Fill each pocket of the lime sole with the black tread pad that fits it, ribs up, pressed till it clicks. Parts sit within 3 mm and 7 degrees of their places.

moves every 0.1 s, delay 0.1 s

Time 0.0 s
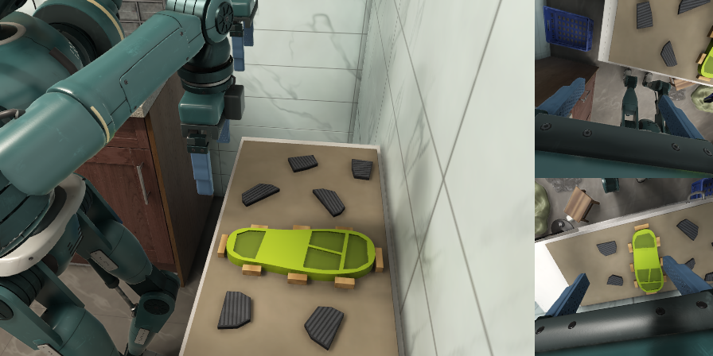C540 R479603377500600500515500599110e440561315 L488605472499600500486500401110e438546528

hold
B504497500
B513491500
B522484499
B526482499
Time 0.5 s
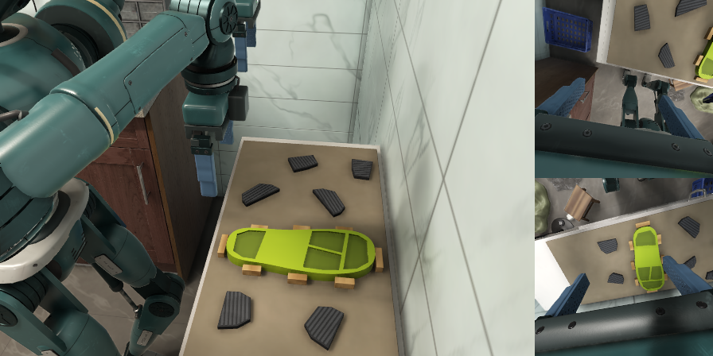C540 R483603373500600499515501599110e444561311 L492605468500600500486500401110e442546523

B521485500
hold
hold
hold
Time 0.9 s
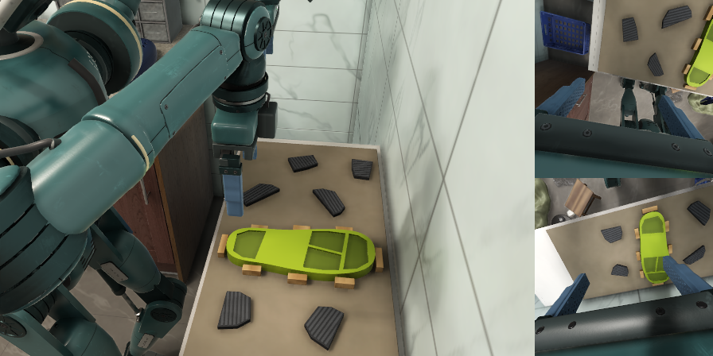C540 R489603368500600500515500599110e449561306 L498605462499600500486500401110e448546518

hold
hold
hold
hold
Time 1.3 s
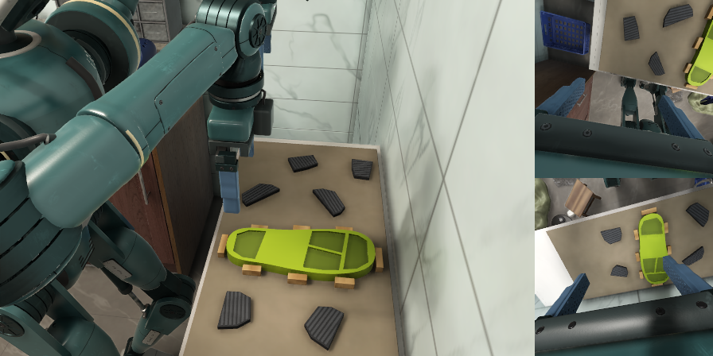C540 R488603368500600500515500599110e449561306 L497605463499600500486500401110e447546519

R500503500500500500482 L499500503500501498475
R500508498 L498501507500504496500
R498519497500499500500 L493502517499510491500
R497530496500498500500 L489503527499515485500
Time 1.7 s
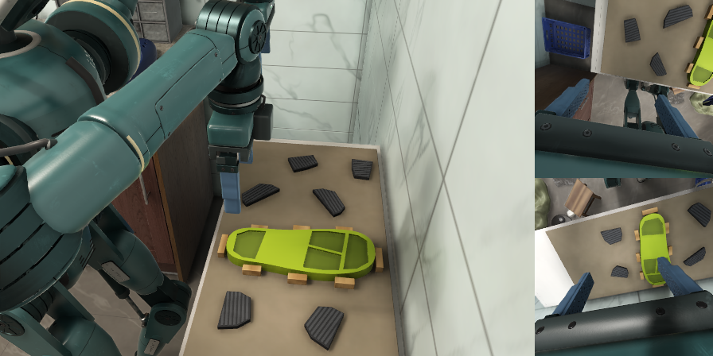C540 R488607367500600500514500599092e449563305 L496606467507600499478501402089e443549525

R497535495500498500500 L487504532501517482500
R498537494500498500500 L487504533503518481500
R498536494500498500500e499514492 L488503531503518482500
R497539493500498500500e498514492 L490506528505518483500
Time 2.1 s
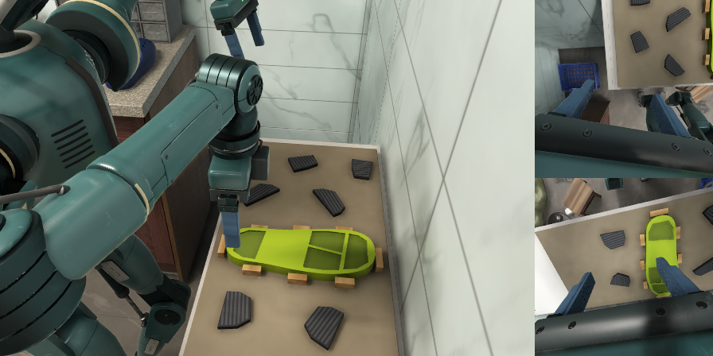C540 R487623365500600500511500599092e449570301 L490607481534594495454512412085e430578542

R497542493500498500500e499518492 L492509526507518483500e499600505
R498546492500497500500e500521492 L499515518508517488500e497573496
R497551491500497500500e500523492 L508525505509515497500e496529497
R496549492501497500500e499522493 L517530491509513504500
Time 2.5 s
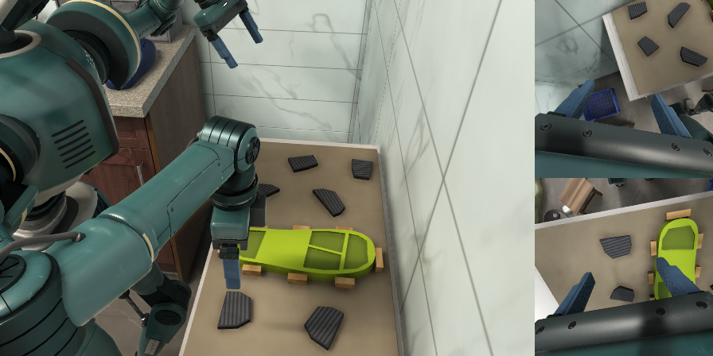C540 R485644362500600499507501600092e449579297 L490614488549587492436529429085e429609542

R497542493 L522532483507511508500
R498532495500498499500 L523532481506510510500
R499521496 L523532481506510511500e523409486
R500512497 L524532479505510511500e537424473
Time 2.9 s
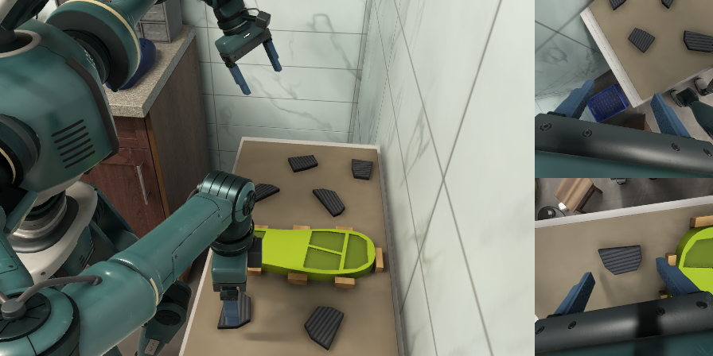C540 R484659359500600500503500600092e448586296 L500628480535594495422526444085e434578541

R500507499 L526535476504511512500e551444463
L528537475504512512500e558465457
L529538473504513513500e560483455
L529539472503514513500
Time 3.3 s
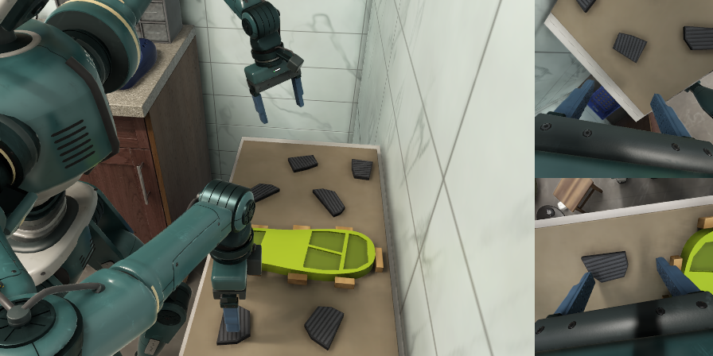C540 R484661359500600500504500600092e448587296 L512645469515599498409514461085e458561523

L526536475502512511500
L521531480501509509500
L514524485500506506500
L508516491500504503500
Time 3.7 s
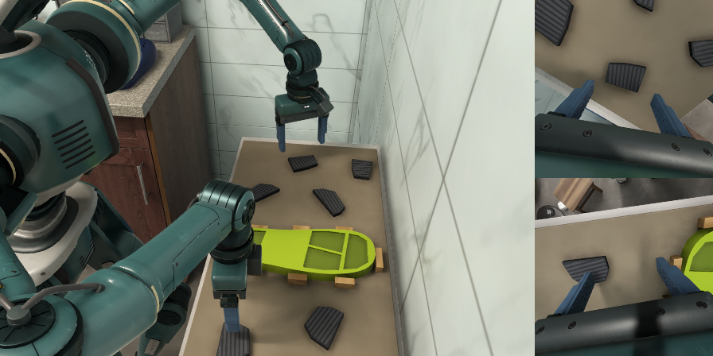C540 R484660359500600500504500600092e448587296 L520659461501600500403501475085e475566508

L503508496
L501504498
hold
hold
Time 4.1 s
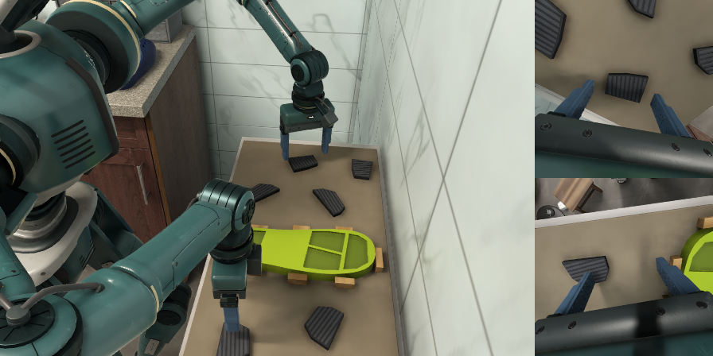C540 R484660359500600500504500600092e448587296 L521661460500600500403500477085e476567506

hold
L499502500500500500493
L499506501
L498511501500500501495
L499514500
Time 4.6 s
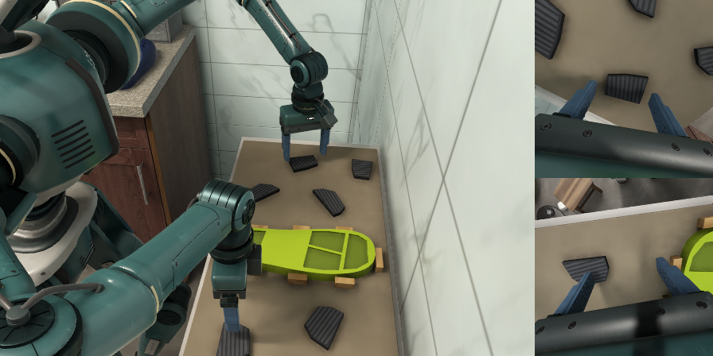C540 R484660359500600500504500600092e448587296 L521663460500600500403500477075e477569506

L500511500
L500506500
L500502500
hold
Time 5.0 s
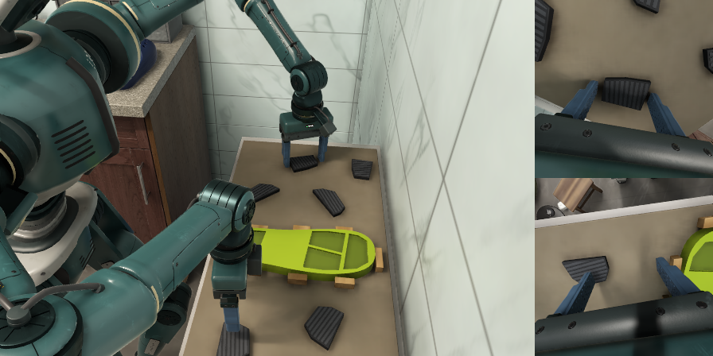C540 R484660359500600500504500600092e448587296 L521667460499600500403499477075e478570505

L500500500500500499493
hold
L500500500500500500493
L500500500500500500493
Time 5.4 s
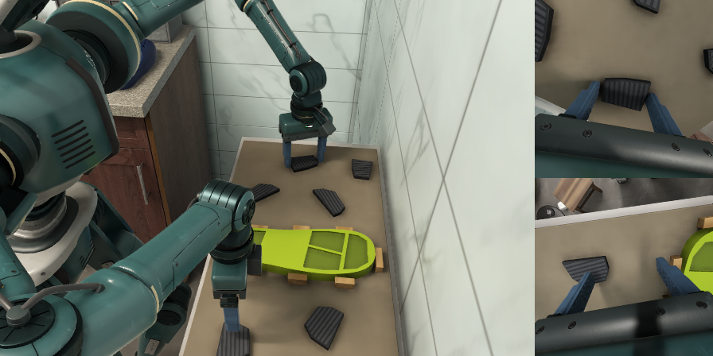C540 R484660359500600500504500600092e448587296 L521667460500600500403500477067e478570505

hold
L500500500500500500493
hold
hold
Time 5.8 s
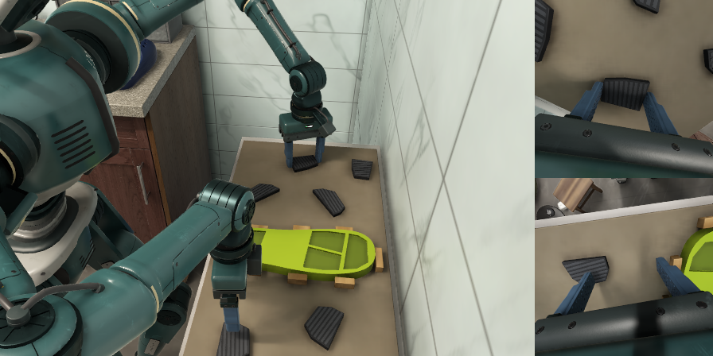C540 R484660359500600500504500600092e448587296 L521667460500600500403500477060e478570505

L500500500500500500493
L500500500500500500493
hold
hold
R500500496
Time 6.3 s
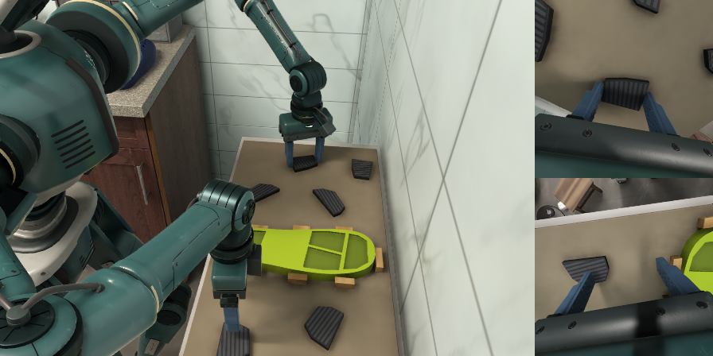C540 R484660359500600500504500600092e448587296 L521667460500600500403500477059e478570505

R500499490500499500500
R500499479
R499498471500498500500
R499498471
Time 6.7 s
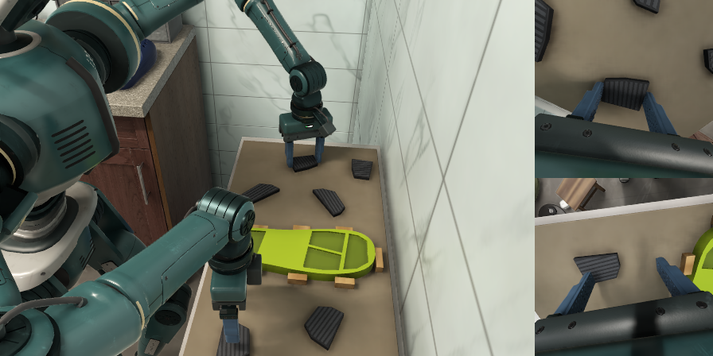C540 R484660352500600500502500600092e445587293 L521667460500600500403500477059e478570505

R499499477500499500500
R500499487
R501500495
R501500499
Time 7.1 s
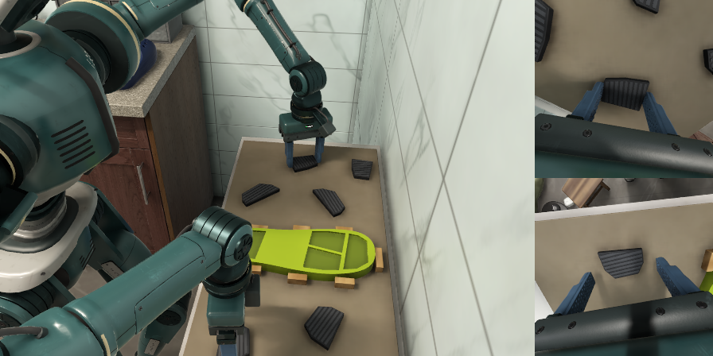C540 R483659344500600500501500600092e437588287 L521667460500600500403500477059e478570505

hold
hold
R500503500500500500493
R500507500
R500513500500500500493e504502503
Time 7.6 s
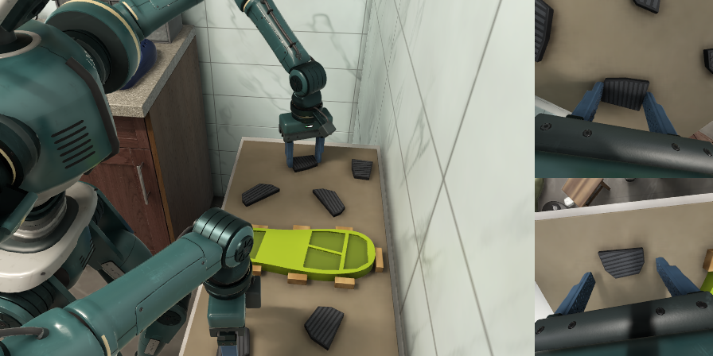C540 R484660344500600500501500600087e437588287 L521667460500600500403500477059e478570505

R500517500500500500496
R500513500
R500507500
R499503500
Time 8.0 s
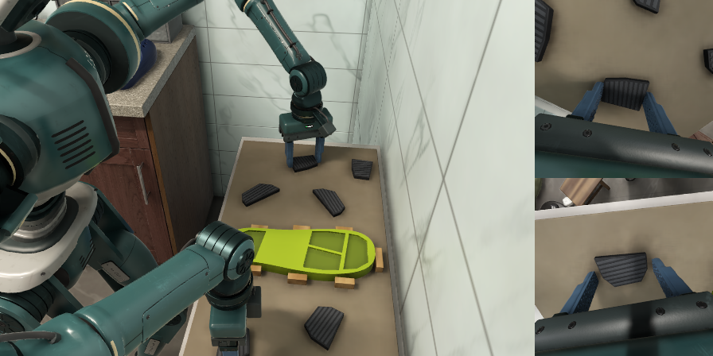C540 R484666344500600500501500600081e438590288 L521667460500600500403500477059e478570505

R499501500
hold
R500500500500500500493
hold
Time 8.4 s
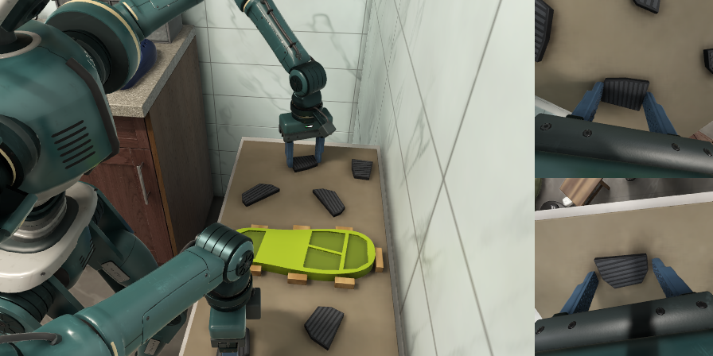C540 R483667344500600500501500600081e438590288 L521667460500600500403500477059e478570505

R500500500500500500493
R500500500500500500493
R500500500500500500493
hold
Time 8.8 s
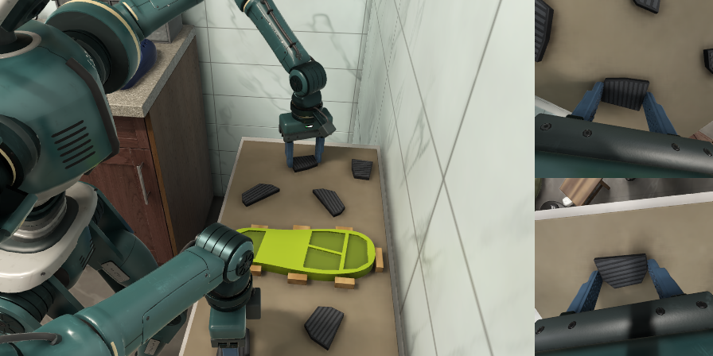C540 R483667344500600500501500600067e438590288 L521667460500600500403500477059e478570505

R500500500500500500493
hold
R500500500500500500493
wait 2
R500496500
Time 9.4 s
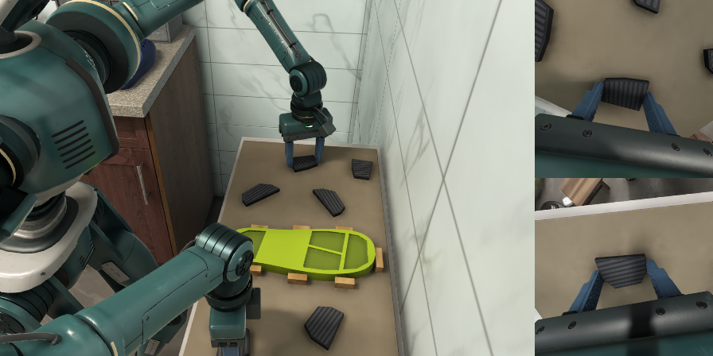C540 R483667344500600500501500600065e438590288 L521667460500600500403500477059e478570505

R500490500
R500480500
R500471500
R500471502500504500500
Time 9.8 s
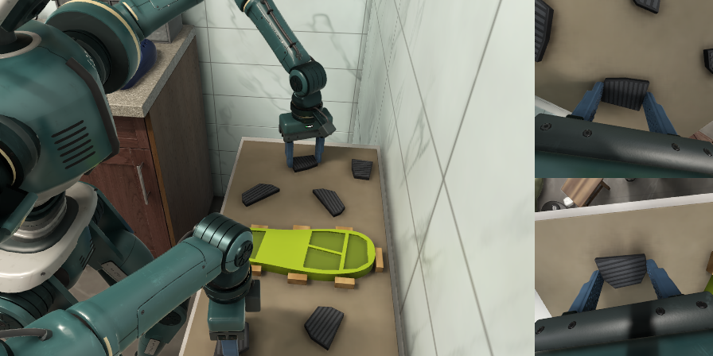C540 R483660344500600500501500600065e437588288 L521667460500600500403500477059e478570506

R500478505500509501500
R501489509500518501500
R502497514500528500500e511494508
R502500518500534500500e514494510
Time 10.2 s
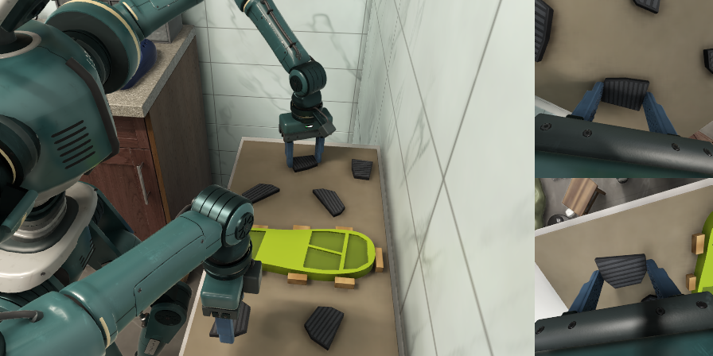C540 R484652347500600500522500598065e438585288 L521667460500600500403500477059e478570505

R502499520500538500500e515496511
R502500520500539500500e516497513
R502500520501540500500e514497512
R502500520501540500500
